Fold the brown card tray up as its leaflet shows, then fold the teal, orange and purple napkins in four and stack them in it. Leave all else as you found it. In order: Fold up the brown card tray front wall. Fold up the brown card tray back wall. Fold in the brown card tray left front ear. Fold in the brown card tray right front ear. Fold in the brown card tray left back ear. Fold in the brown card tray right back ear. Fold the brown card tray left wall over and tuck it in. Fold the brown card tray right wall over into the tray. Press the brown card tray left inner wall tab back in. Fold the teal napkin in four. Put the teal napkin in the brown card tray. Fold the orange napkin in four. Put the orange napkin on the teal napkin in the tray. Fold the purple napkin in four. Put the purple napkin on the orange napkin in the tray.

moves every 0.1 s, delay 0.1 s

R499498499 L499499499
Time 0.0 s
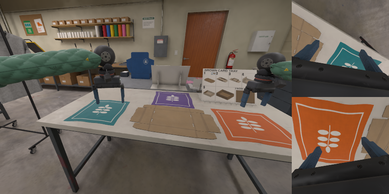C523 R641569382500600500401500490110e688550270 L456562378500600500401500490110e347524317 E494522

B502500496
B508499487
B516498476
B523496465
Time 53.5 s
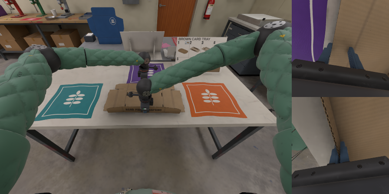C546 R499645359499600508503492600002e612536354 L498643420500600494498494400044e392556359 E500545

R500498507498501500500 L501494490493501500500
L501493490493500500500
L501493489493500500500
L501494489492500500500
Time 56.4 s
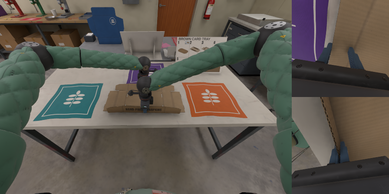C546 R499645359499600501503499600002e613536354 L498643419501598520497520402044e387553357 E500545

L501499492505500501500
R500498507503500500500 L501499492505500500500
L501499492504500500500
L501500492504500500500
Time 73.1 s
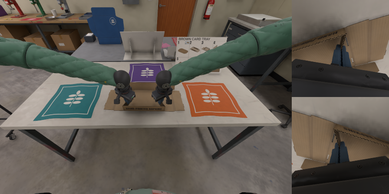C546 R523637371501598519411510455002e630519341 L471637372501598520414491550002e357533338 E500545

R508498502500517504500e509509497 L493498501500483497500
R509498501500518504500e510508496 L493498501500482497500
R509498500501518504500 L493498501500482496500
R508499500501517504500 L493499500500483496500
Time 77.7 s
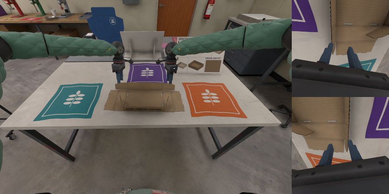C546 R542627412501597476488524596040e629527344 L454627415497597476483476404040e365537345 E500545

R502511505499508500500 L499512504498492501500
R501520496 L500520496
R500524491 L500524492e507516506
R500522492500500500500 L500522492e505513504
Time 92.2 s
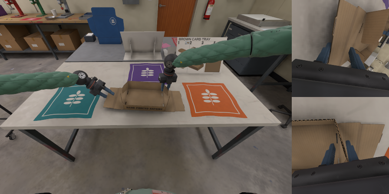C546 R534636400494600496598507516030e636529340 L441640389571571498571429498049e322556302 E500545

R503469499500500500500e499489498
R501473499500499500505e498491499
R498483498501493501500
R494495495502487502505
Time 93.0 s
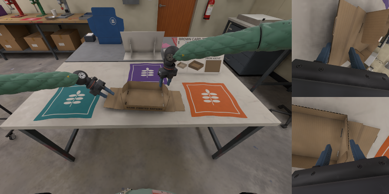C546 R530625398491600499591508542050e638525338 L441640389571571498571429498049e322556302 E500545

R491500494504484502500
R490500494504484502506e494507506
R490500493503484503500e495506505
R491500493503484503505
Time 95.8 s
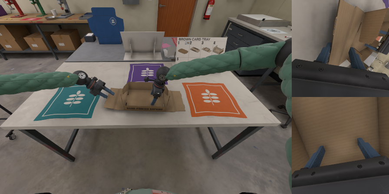C546 R511646387474596501503500600090e634543344 L441640389571571498571429498049e322556302 E500545

R501504499
R501505499
hold
hold
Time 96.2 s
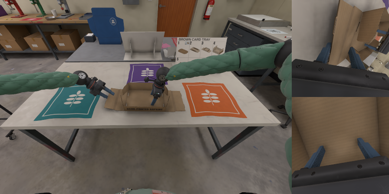C546 R511647388473596501503500600090e634544344 L441640390571571498571429498049e323556302 E500545

L503496499
L504492499
L505488499
L505487499501500502500
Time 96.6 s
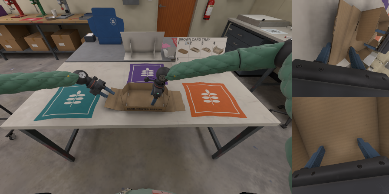C546 R511647388474596501503500600090e635544344 L442639389571571498571429498049e323556303 E500545

L506485499
L507484499500500502500
L507484499500500504500
L507485499500500505496
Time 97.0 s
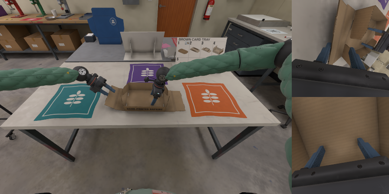C546 R511647388474596501503500600090e635544344 L444633389568573499573432498049e323553303 E500545

L507487499500500504500
L507487499500500504494
L508488499500500505500
L509488500500500505495
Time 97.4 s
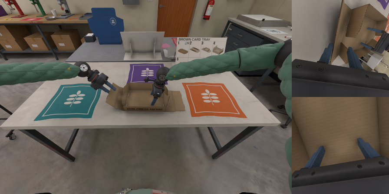C546 R511647388474596501503500600090e634544344 L446628389563578499578437498040e324548305 E500545

L509490499500500505500
L510491499500500505495e510489514
L511493499500500505500e511489515
L513494499501500504495e513490516
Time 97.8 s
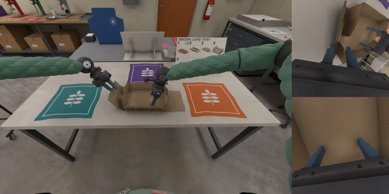C546 R511647388474596501503500600090e634544344 L450625389557582499582443498031e327543309 E500545

L513499499500500503500e511495515
L512504499500500502494
L510508499
L508510498
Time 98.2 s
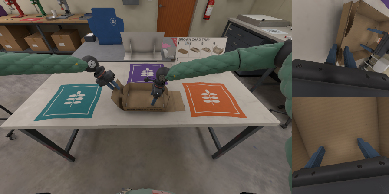C546 R511647388473596501503500600090e634544344 L455625389553585499585447498020e331540314 E500545

L506506498
L503501499
hold
hold
hold
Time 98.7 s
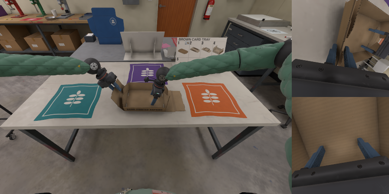C546 R511647388474596501503500600090e634544344 L456628389553585499585447498020e332541315 E500545

L498501499500500502492
L494503499500500504480
hold
L500499499500500501500
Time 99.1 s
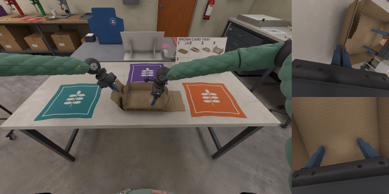C546 R511647388473596501503500600090e634544344 L454629389550586499586450498002e332540316 E500545

hold
hold
L502498499500500506500
L503498499500500512500
R501505499 L503498499500500515500
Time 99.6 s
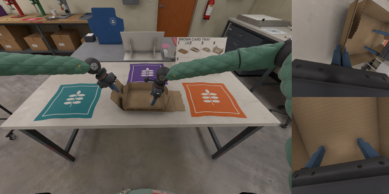C546 R511647388474596501503500600090e635544344 L454629389547588499588453498002e334538317 E500545

L502499499500500516500e526477524
L502499499500500517500
L501500499500500519500
L501500499500500519500
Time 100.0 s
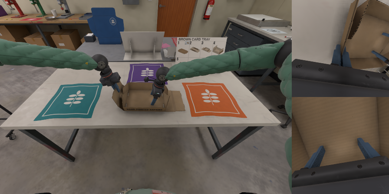C546 R511646388473596501503500600090e634544344 L455629389526597500597474498002e342528324 E500545

L502500499500500520500
L501500499500500520500e537489528
L501501499500500520500e533500527
L500502499500500519500
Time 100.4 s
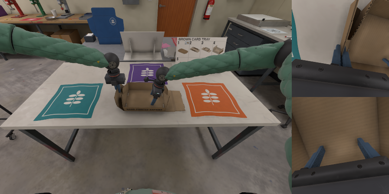C546 R511646387473596501503500600090e634544344 L455629389498600501600502497002e355519334 E500545

L501501500500500518500
L501501500500500518500e537501525
L501501499500500517500e530511522
L501502499500499517500
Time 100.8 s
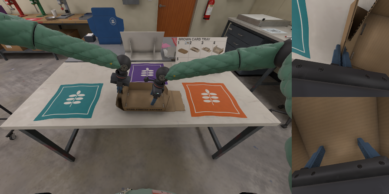C546 R510646387473596501503500600090e633544344 L455630389471596502596529497002e369517343 E500545

L500502499500499516500
L500502499500500514500
L500502499500500512500
L500502499500499510500
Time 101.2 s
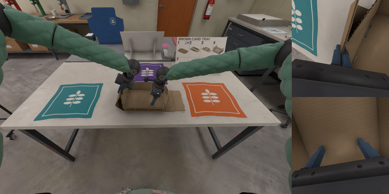C546 R510646387473596501503500600090e633544344 L455631389449586502586551498002e382516350 E500545

L500501499500499507500
hold
hold
hold
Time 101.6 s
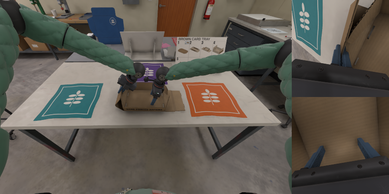C546 R510646387473596501503500600090e633544344 L456631389440580502580560498002e389516353 E500545

L498500499499500494500
L497500499499500488500
L496500499500499485500
L495500499500499483500
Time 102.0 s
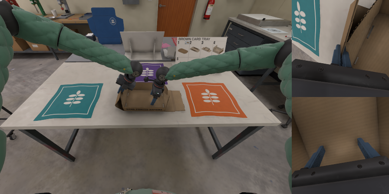C546 R510646387473596501503500600090e633544344 L455631389448585502585552498002e383517351 E500545

L495501499499500482500
L495501499499500482500
L496501499499499483500
L496501499499499482500e468517481
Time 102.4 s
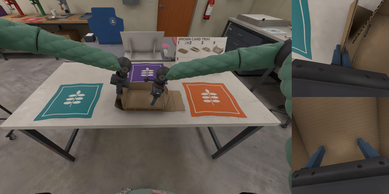C546 R511646388473596501503500600090e634544344 L453632389476597501597524497002e361524340 E500545

L496501499499500482500
L497501499499500482500
L496502499499500483500
L497502499499500483500
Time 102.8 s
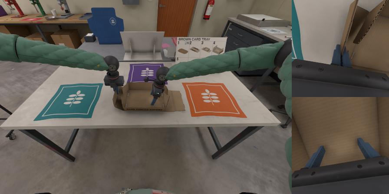C546 R511646388474596501503500600090e634544344 L451633389500600501600500497002e349530332 E500545

L497502499499499483500
L498501499499499485523
L499500499500500491500
hold
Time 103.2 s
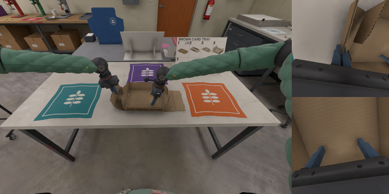C546 R511646388474596501503500600090e634544344 L450634389525597500597475497010e337539322 E500545

L501498499500500500500
hold
hold
hold
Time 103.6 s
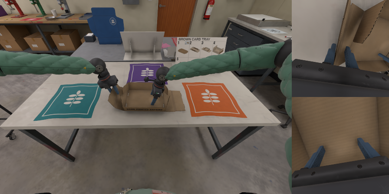C546 R511646388474596501503500600090e634544344 L449634389528596500596472497025e336540320 E500545

hold
L500499499
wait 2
L501499499
hold
L501497499500500500504
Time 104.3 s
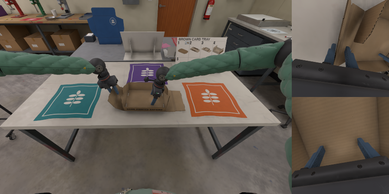C546 R511646388474596501503500600090e634544344 L449634389528596500596472497025e336540320 E500545

L498490499
L495482499500500499509e497495496
L494478499e498494496
L494478499500500499505e496497495
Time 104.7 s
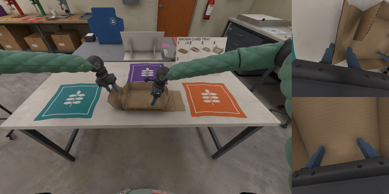C546 R511646388474597501503500600090e634544344 L447628389529596500596471497034e334538317 E500545

L494479499500500498500e497496495
L493480500500500498504e497496495
L490487500
L486496499500500498505
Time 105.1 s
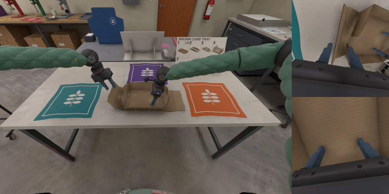C546 R511646388474596501503500600090e634544344 L443621389531595500595469497043e331536313 E500545

L482502499500500497500
L481504500500500498505
L481505500500500498500
L482505499500500498505
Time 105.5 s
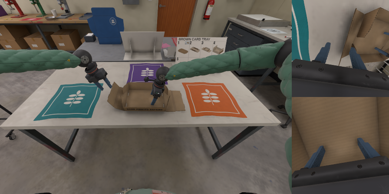C546 R511646388474597501503500600090e634544344 L436622390534594500594466497053e327539308 E500545

L481505499500500498500
L483504499500500498500
L489503499
hold
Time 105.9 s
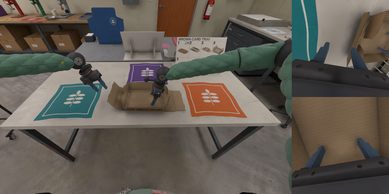C546 R511646388474597501503500600090e634544344 L428625390537593499593463497058e322543301 E500545

hold
hold
hold
L505505499e506499510
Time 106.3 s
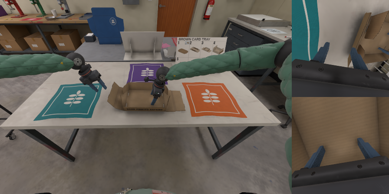C546 R511646388474596501503500600090e634544344 L428625390537593499593463497058e322543301 E500545

L509513499
L511516500
L511515499
L514509499
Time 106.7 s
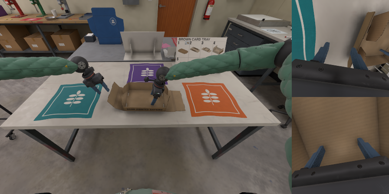C546 R511646388474596501503500600090e634544344 L431631390537593499593463497058e324543304 E500545

L517504498
L518496499
L516489499
L517486499
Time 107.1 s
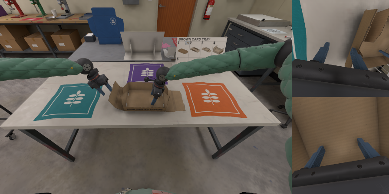C546 R511646388474596501503500600090e634544344 L438632389537593499593463497058e327544308 E500545

L518487499e510495514
L520489499e512494516
L520491499e511496515
L521493499e512499516
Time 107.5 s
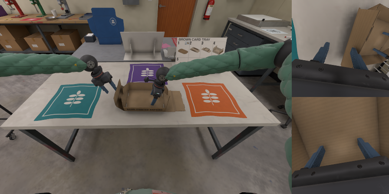C546 R511646388474596501503500600090e634544344 L446627389537593499593463497058e331541314 E500545

L521494499e512498516
L521496499e515498518
L521498499e515499518
L519500499
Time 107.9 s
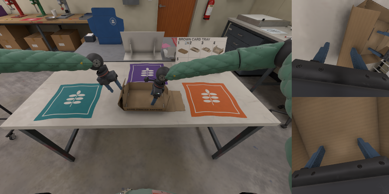C546 R511646388474596501503500600090e634544344 L455626389537593499593463497058e335539319 E500545

L518501499
L517502499
L516502499
L514503499
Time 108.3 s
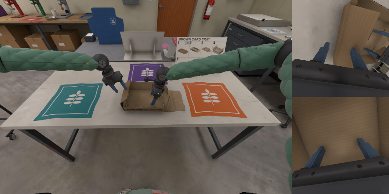C546 R511646388474596501503500600090e634544344 L461627389537593500593463497058e339539323 E500545

L514504498
L514503498500500500500
L515502499
L513502499e513499513
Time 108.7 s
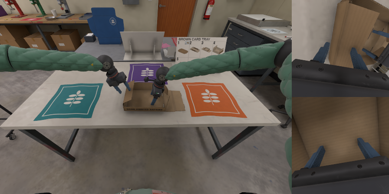C546 R511646388474596501503500600090e634544344 L467628389538593500593462498058e342539327 E500545

L509502499e510500510
L505501499
hold
hold
